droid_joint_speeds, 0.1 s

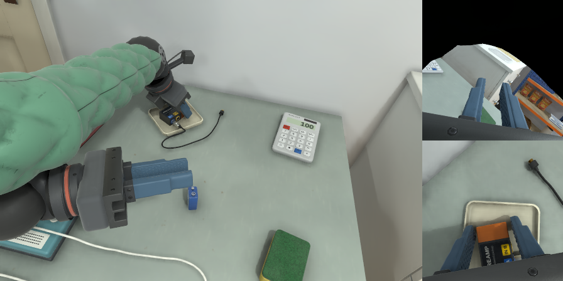R joints 73 19 -101 75 -124 47 -136, 942 34 24, 44 21 -87, 45 -89 1, 50. L joints 40 -3 -67 84 -49 -63 96, 829 -310 215, 99 -13 2, -13 -94 33, 22. Torso joints 778. Camera 746 -542 533, 32 62 -72, 92 -38 9

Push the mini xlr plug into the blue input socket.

[0.04, 0.02, 0.01, 0.04, 0.02, 0.04, 0.00, 0.54, 0.00, 0.00, 0.00, 0.00, 0.00, 0.00, 0.00, 0.80, 0.001]
